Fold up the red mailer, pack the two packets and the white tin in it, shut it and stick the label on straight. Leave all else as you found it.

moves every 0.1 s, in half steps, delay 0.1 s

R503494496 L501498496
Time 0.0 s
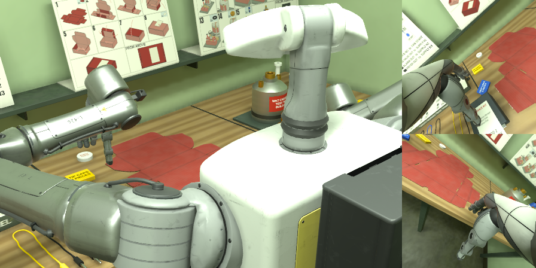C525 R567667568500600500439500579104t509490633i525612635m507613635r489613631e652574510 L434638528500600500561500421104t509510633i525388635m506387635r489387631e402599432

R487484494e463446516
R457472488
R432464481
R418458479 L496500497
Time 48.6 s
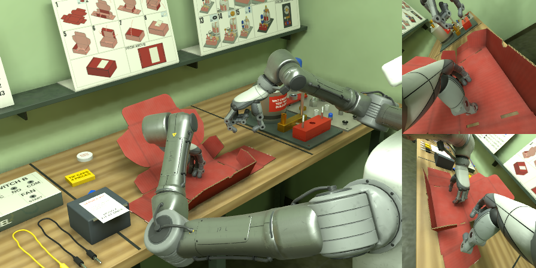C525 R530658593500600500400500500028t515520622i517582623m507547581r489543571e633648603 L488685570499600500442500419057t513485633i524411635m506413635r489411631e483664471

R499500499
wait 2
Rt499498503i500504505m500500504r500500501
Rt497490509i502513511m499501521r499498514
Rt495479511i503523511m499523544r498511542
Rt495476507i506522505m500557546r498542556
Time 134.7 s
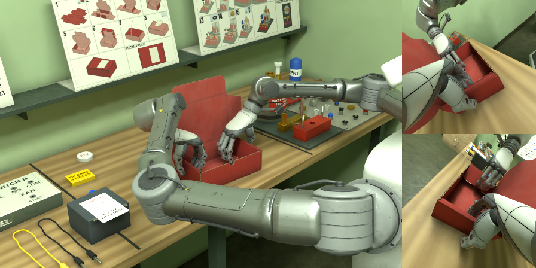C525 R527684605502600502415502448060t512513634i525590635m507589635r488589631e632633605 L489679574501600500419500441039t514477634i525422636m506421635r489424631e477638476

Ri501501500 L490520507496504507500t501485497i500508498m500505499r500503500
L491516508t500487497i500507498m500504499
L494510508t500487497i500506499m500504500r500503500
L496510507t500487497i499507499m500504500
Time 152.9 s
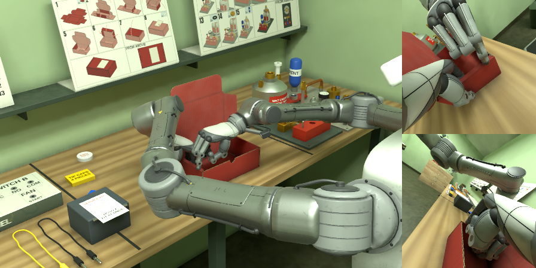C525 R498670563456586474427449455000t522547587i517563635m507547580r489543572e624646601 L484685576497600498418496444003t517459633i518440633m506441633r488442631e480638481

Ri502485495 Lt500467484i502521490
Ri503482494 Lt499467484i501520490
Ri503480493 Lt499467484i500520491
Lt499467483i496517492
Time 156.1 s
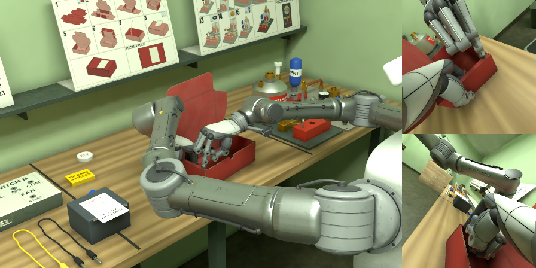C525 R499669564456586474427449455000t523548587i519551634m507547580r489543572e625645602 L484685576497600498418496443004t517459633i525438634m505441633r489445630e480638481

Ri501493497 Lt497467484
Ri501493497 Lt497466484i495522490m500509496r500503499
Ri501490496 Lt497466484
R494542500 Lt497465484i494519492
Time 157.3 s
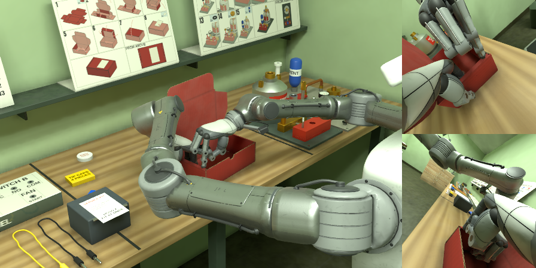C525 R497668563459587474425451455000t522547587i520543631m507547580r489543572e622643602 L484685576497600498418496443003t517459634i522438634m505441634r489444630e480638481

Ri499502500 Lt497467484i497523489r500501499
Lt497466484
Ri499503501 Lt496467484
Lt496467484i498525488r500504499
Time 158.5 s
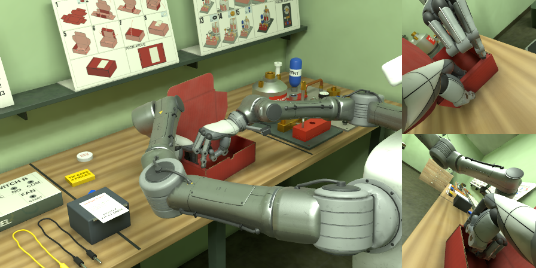C525 R499669563457587475426450455000t523548587i519550633m507547580r489543572e624645602 L484685576497600498418496443004t517460634i527439635m506442634r489445630e480638481

R499548501500500497500i500496499 Lt496465483i493519491m500508496r500501500
R497548500i502488495 Lt496465483i494520490
Ri502487494 Lt496465483i495522489
Ri502486494 Lt496465483i494520490r499500500
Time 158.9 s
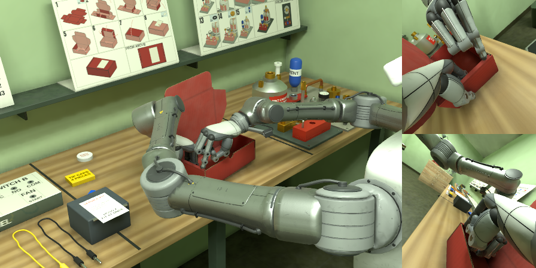C525 R500669564455585474427448455000t523548587i518554635m507547580r489543572e625646602 L484685576497600498418496442004t517460634i528439634m506442634r489445631e480638481

Ri503485494 L499506496t496465483i494521490r499499500
Ri502488495 Lt496466484i498524488
Ri502487495 Lt496466483r500501499
Ri501485494 Lt496465483i500524487r501502499
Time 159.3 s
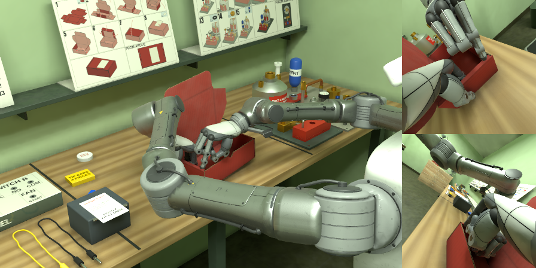C525 R499669564455585474427448455000t523548587i519556636m507547580r489543572e625646602 L484685576497600498418496443003t517460634i520440634m506442634r488444631e480638481

R494544503501502493500 Lt496465483i499523488r501503499
Ri503483493 Lt496465484i498522489
R496538501 Lt496465483r500501499
R496528501i503484493 Lt496465483r499500500
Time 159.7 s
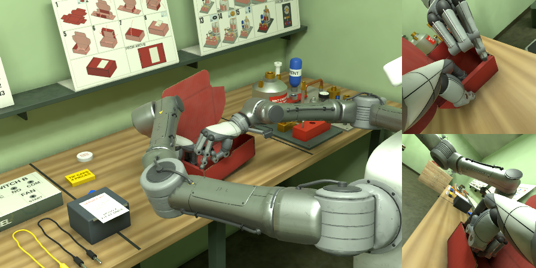C525 R499669563455585474427448455000t523548587i518556636m507547580r489543572e625647602 L484685576497600498418496443003t517461634i523440634m506442634r489446630e480638481

R499514504i503482493e493490501 Lt496465483i499523488r500501500
R501496507i502487495e499482504 Lt495465483r500502499
R514480514i501487494e508480506 Lt495466483r500501499
R534464534e530476510 Lt495466484
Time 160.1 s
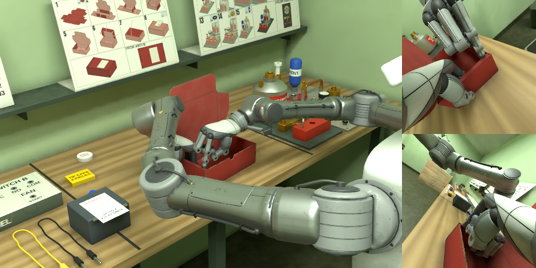C525 R499669565456586474426449456000t523548587i521549634m507547580r489543572e625644602 L484685576497600498418496443003t517460633i523439634m506442634r489445631e480638481

R552458553i500499500 Lt495466484i498523489m500509495r500503499
R562464566i499506503 Lt495466484
R565470571501502496500i499506503 Lt495466484i498522489
R562476574503510489500i499504502 Lt495466484
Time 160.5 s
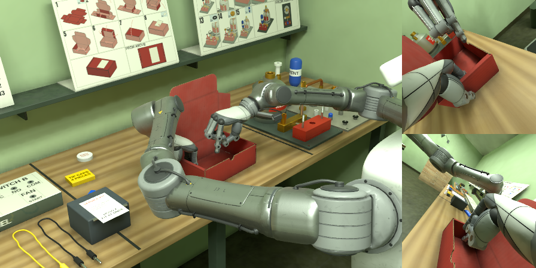C525 R509661576457587475426450456000t522547587i520545632m507547580r489543572e635640605 L484685576497600498418496443003t517460634i524439634m506442634r488444631e480638481

R559478577504516479500i499504502e544450507 Lt495466484r500502499
R557482578507522473500e537440506 Lt495466484i498523489
R555484578510526470500i500502501e534440503 Lt495466484
R553486580510528468500e523446503 Lt495466484i498522489
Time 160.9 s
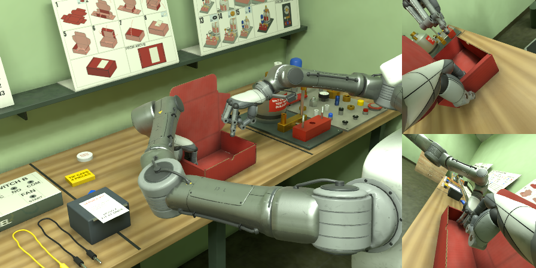C525 R523657593466592482415462463000t522548587i519550634m507547580r489543572e647630606 L484685576497600498418496443003t517460634i523439634m506442634r488444631e480637480

R555486581510528468500e516450499 Lt495466484i496521490r500503499e504504507
R555488581510528468500e510458499 Lt495466483
R553488580510526468500e506460497 Lt495466484
R553488580512526469500e493462499 Lt495465483i495518491
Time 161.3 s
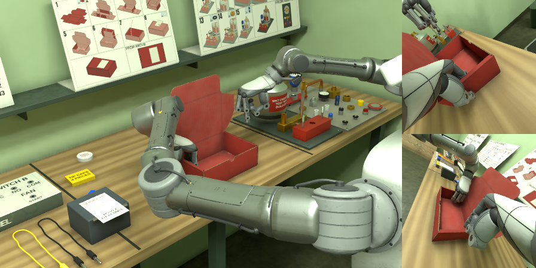C525 R536655612486599494403485481000t523548587i519551634m507547580r489543572e652619606 L484685576497600498418496443003t517460634i527440634m506442634r488444631e480637480

R542488565509522475500e490474499 Lt496465483i494516492m500508495
R521492533506512486500 Lt496465483
Lt496465483i495518490
Lt495466484i498521489
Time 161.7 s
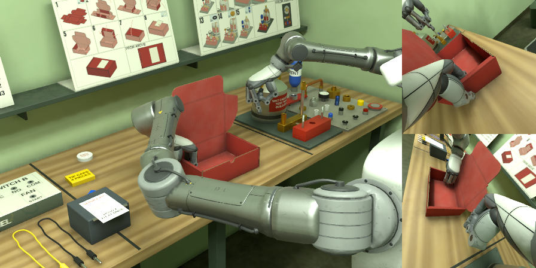C525 R545653625503600499400503496000t523548587i519551634m507547580r489543572e653613605 L484685576497600498418496443004t517460634i523440634m507441634r488443631e480637480

Lt495466484i500523488m499509496
Lt495466484
Lt495465484i498520490
R497500497 Lt496465483i496518491
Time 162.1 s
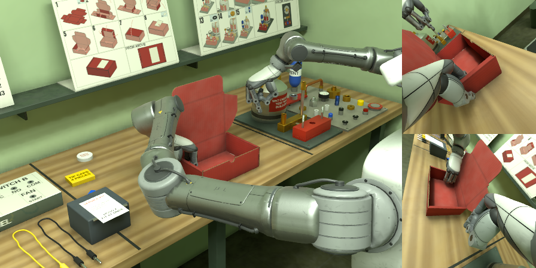C525 R545653625503600500400503496000t523548587i519551634m507547580r489543572e653613605 L484685576497600498418496443003t517461634i525441634m507442634r488443631e480637481

Lt496465483i498519490
Lt495465483i501522488
Lt495465483i502523488m500509495
Lt495465483i500521489
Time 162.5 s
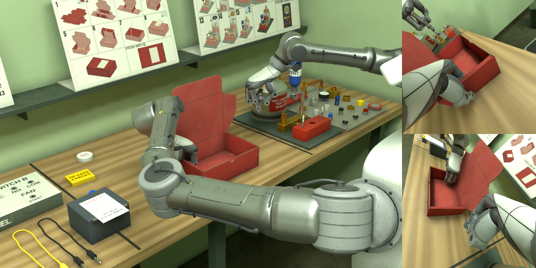C525 R545653625503600500400503495000t523548587i519551634m507547580r489543572e652613605 L484685576497600498418496443003t517460634i520441633m507441634r488443631e480637480

L500498497t495465483i498519490
Lt495465483i497517492
Lt495465483i496516492
Lt495465483r501506497
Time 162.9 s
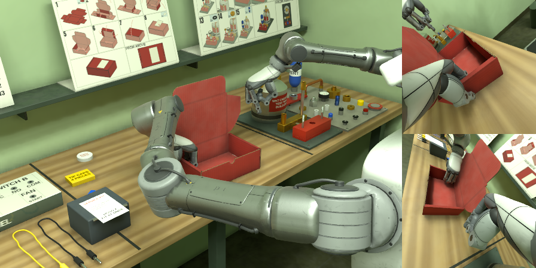C525 R545653625503600500400503495000t523548587i519551634m507547580r489543572e652613605 L484685576497600498418496443003t517461634i525441633m508441634r488442632e480637481

Lt499469487i497516493m499508496r501505498
R516492479500510503500 L501500496t497485495i499507497m499504498r500502499
R539486454500522506500 L501504496t500501500i501500500m499500500r499500500
R540486455500520506500 Li501500500m500499500r499499500
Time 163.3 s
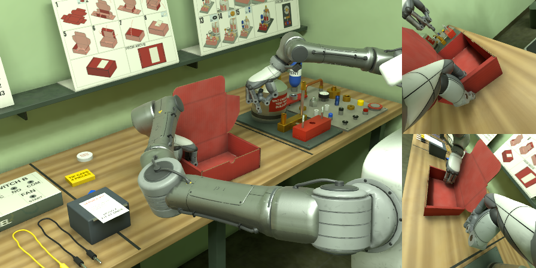C525 R546653624502600500400502498000t523548587i519551634m507547580r489543572e655612605 L484685576497600498418496444004t517461634i523441634m507441634r489442631e480637481

R517494477 Lm501500500
R500500494 Li500500499m501500500
Lt500500499i500499500m500499500r500498500
L499500496t500503499i500496500m500495500r500496500
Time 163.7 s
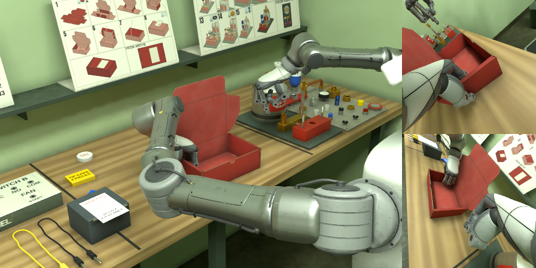C525 R551651618500600500400500507000t523548587i519551634m507547580r489543572e662611604 L484685576497600498418496443007t516463634i525439634m508440634r488441631e480637481

Li500495500
Lm500495500
Lt500503501i500494501m500494501r500497500
Lt499503501i500491502m499492501r500493500
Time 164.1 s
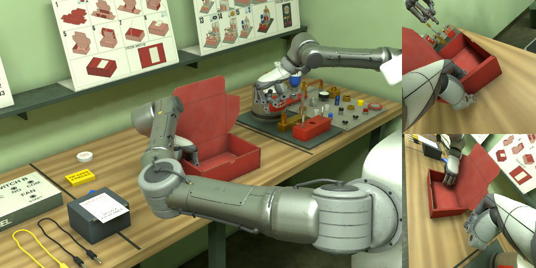C525 R551651618500600500400500507000t523548587i519551634m507547580r489543572e662611604 L484685576497600498418496443014t516466633i525436633m508436633r488437631e480638480

Li500489502m499491502r501492500
L501498499t499504500i500486502m499490501r501492500
L501498499t500502500m499493501r501496500
L501472499t499505500i500487501m499492501r500495500
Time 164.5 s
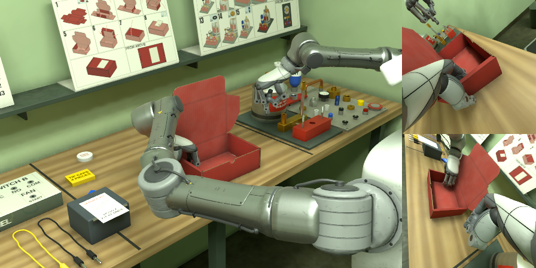C525 R551651618500600500400500507000t523548587i519551634m507547580r489543572e662611604 L484685576497600498418496443027t515469634i524427634m507426635r489429631e480637480

L503434497t499507500i501485500r500493500
L501408496t498510500i500493500m501495500r500491500
L500406494t498510500i500497500m501494500r500490500
L494424480501482499500t498510500i500498500m501493500r500490500
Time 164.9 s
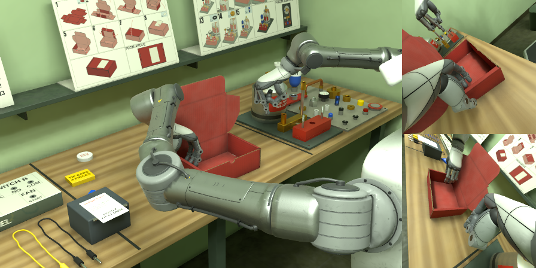C525 R551651618500600500400500507000t523548587i519551634m507547580r489543572e662611604 L484673576497600498418496443046t514477634i525411635m506418635r489420632e479632481

L486446460501458499500i500499500m500495500e461482435
L479464448501446499500e454488408
L481468443503442497500i500501500
L481470443503440497500
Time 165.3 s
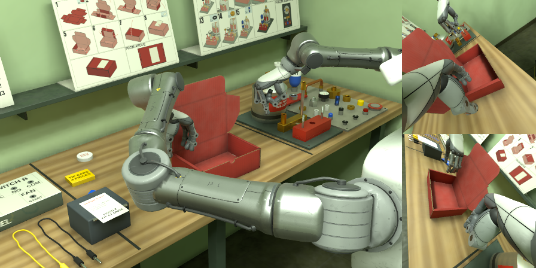C525 R550651618500600500400500507000t523548587i519551634m507547580r489543572e662611604 L481660570497600498435497424060t512487634i525410635m507412635r489411631e472626468

L482470445503440497500
L482470445501442499500
L481472446501442499500
L486480460501458499500
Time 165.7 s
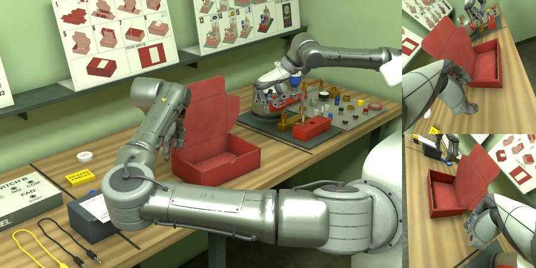C525 R551651618500600500400500507000t523548587i519551634m507547580r489543572e662611604 L477654558499600499475499403060t512487634i525411635m507411635r489411631e465623449

L496490482
hold
hold
hold
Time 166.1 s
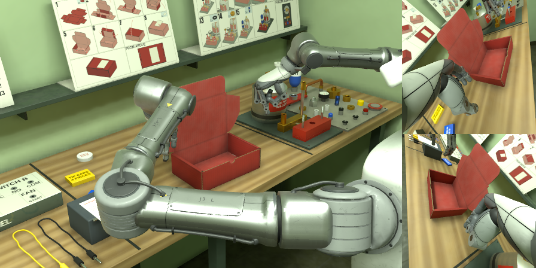C525 R550651618500600500400500507000t523548587i519551634m507547580r489543572e662611604 L475651553500600500493500400060t512487634i525411635m507411635r489411631e464622443

hold
hold
R503496497 L501498496
hold
L501498496
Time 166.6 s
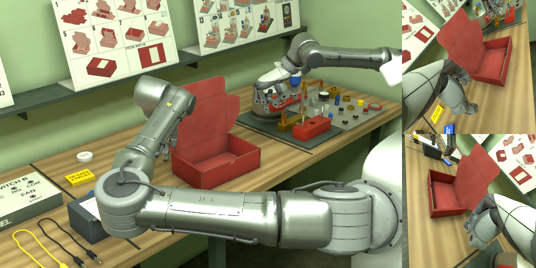C525 R551651618500600500400500507000t523548587i519551634m507547580r489543572e662611604 L475651553500600500493500400060t512487634i525411635m507411635r489411631e464622442

R501498499
hold
Ri499502501
Rt499501510i499513504m499500507r500500502
Rt495488535i500533505m499505526r500499519
Rt489461546i502544503m499531547r498516546
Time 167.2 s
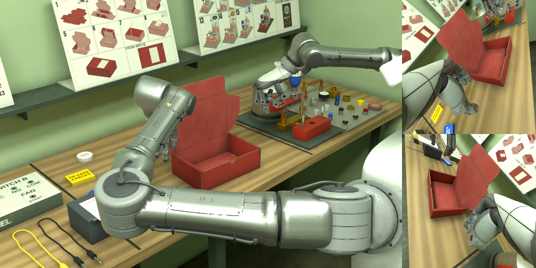C525 R551651618500600500400500507000t522548590i518555635m507547582r489543572e663611604 L475651553500600500493500400060t512487634i525411635m507411635r489411631e464621442

Rt488444531i506545497m498557543r498550554
Rt493460511i506529495m499550525r500564535
Rt497480499m502529505r502550511
Rt499493498m502515500r502521499
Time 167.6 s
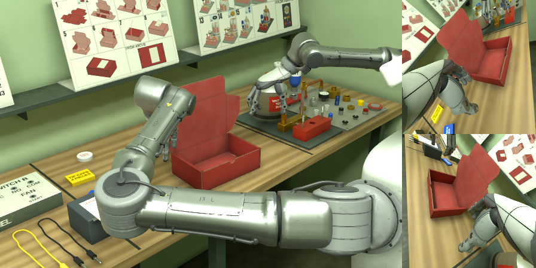C525 R551651618500600500400500507089t510497635i523608636m504598635r487589632e663611604 L475651553500600500493499400060t512487634i525411635m507411635r489411631e464621442

Ri501503499r500509499
L497500497500492500500t500502500i500498500m500497500r500498500
L489504494500470500500t499506500i500494500m500494500r500494500
Rt500499500 L482508493500450500500m500494500r500494500
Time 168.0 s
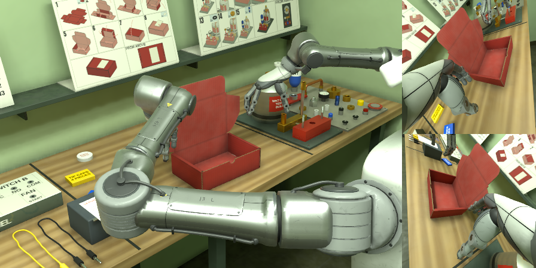C525 R551651618500600500400500507104t509491633i525610636m506612635r489613631e663611604 L475651553500600499495499400061t512488634i525411635m507411635r489410631e464622442

L479510493503442500500
L479512493501440501500
L476514493500440500500
L470512493500442500500
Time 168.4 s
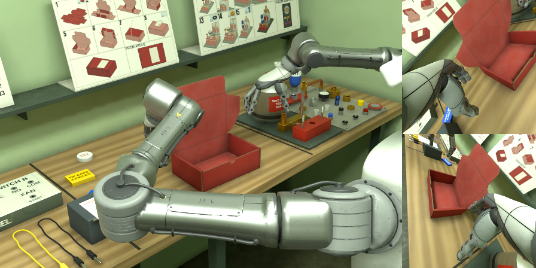C525 R551651618500600500400500507104t509490633i525610636m506612635r488614631e663611604 L471654551500600500535500406072t511493634i525405635m507405635r489404632e464623441

L465514490499442501500
L458514488499442501500
L451512490501444501500
L446512488500450503500e504502521
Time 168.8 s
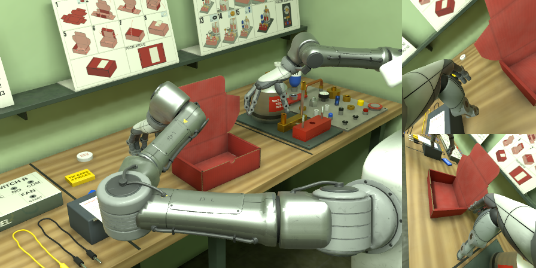C525 R551651618500600500400500507104t509490633i525610636m506612635r488614631e662611604 L463657550501600500572499430072t511493634i525405635m507405635r489404631e465625445

L438512485499460501500
L428510484499468501500
L411512481499472501500
L400516481500474500500
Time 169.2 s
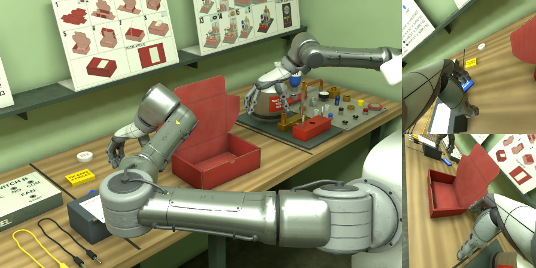C525 R551651618500600500400500507104t509490633i525610636m506612635r488614631e663611604 L449660547501600500590500456072t511493634i525405635m507405635r489404631e465625447

L395524485501474501500
L402534495500476503500
L425550515500486503500e511522543
L453556527e512522541
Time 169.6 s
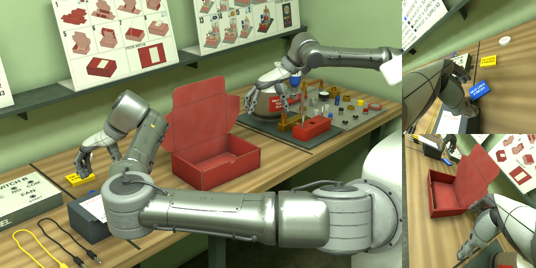C525 R551651618500600500400500507104t509490633i525610636m506612635r488614631e663611604 L427665545501600500597499475072t511493634i525405635m507405635r489404631e466628450

L479536518
hold
hold
hold
